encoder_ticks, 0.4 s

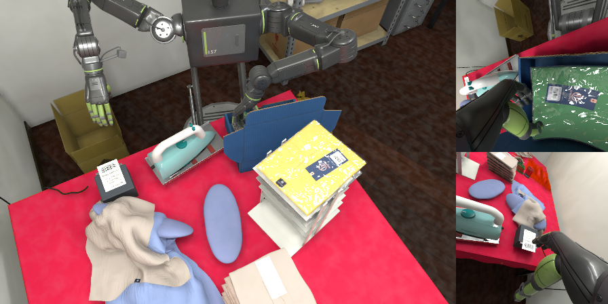R joints 42 126 -36 124 111 -49 12, 330 -439 236, 0 0 -100, 100 0 0, 96, tips 15 -12 123, 21 106 124, 4 106 125, -13 107 122, -28 104 102. L joints 109 33 -106 122 -92 59 137, 407 58 117, 59 19 -79, 43 75 50, 46, tips 15 -16 124, 21 -79 125, 4 -77 125, -13 -77 121, -27 -79 109. Torso joints 347. Base. Camera 1191 -123 1309, -50 6 -86, 14 99 -1
2528,3480,1639,3455,3306,1490,2190,96,15,-12,123,21,106,124,4,106,125,-13,107,122,-28,104,102,3286,2421,845,3432,1005,2724,3602,46,15,-16,124,21,-79,125,4,-77,125,-13,-77,121,-27,-79,109,347,0,0,2048

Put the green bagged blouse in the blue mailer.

2528,3480,1641,3455,3307,1489,2190,96,15,-12,123,21,106,124,4,106,125,-13,107,122,-28,104,102,3420,2431,887,3476,1063,2846,3529,45,15,-16,124,20,-76,125,4,-77,125,-13,-77,121,-27,-79,109,346,0,0,2048
